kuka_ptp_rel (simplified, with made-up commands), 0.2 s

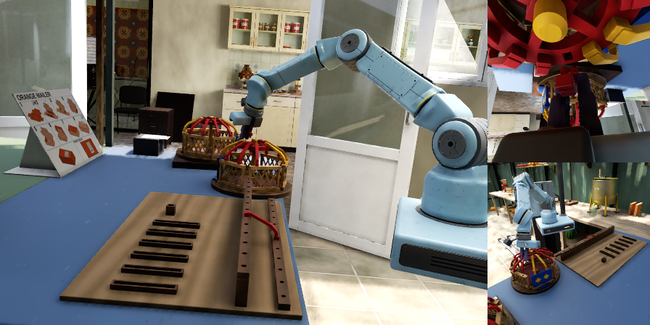R joints 36 55 26 68 -53 50 -157, 713 -294 169, 31 -22 -92, 57 82 -1, 9. Torso joints 574. Base. Camera 188 1093 393, 35 -91 -21, -93 -37 7

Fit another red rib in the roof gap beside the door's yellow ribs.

PTP_REL {A1 0.03, A2 1.00, A3 0.38, A4 -1.44, A5 0.27, A6 0.97, A7 -1.17}
GRIP(0.0)
